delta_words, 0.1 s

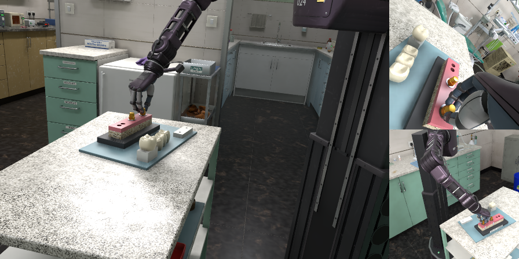R -138 282 978, 1 100 2, -63 2 -77, 7, tips 11 28 104, 20 48 104, 5 49 105, -8 34 49, -18 33 44. Base. Camera 360, 3 32 95, 100 -8 0

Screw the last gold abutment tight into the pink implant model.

R right 2 down 5 cw 20 close 7t505521492i498492496m500488494r500501499l500501499 B500500500
